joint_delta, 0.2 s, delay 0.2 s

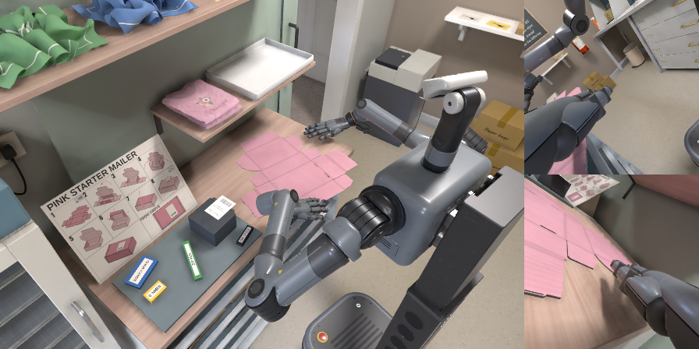R joints 21 39 -7 76 87 -64 -61, 627 -289 840, 17 26 -95, 54 78 31, 28, tips 58 103 74, 33 142 97, 6 153 102, -22 144 97. L joints 7 59 -35 129 86 -60 -56, 359 106 839, -1 -15 -99, 14 98 -15, 28, tips 58 -103 74, 33 -143 96, 6 -153 101, -22 -145 97. Torso joints 682. Base. Camera -211 750 1933, 55 -44 -71, -62 -78 0

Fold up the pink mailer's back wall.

R554448515366546505374499t500500500i500500500m500500500r500500500 L495483479471486511476501t500500500i500500500m500500500r500500499 B500500500
